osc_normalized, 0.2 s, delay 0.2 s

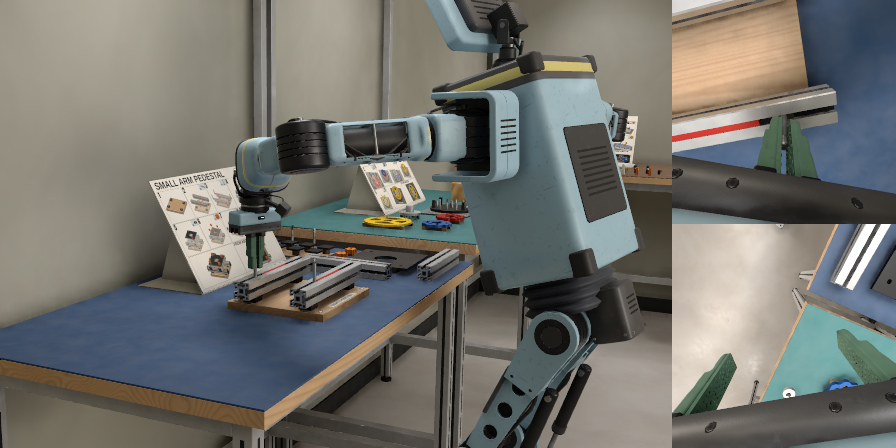R 302 -426 213, 0 0 -100, 68 74 0, 110. L 491 374 103, 0 0 -100, 22 97 0, 7. Base. Camera -766 1760 525, 59 -79 -17, -80 -60 1

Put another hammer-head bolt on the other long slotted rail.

[0.000, 0.000, 0.000, 0.000, 0.000, 0.000, -1.00, 0.004, -0.019, 0.000, 0.000, 0.000, 0.000, 1.00, 0.000, 0.000, 0.000]
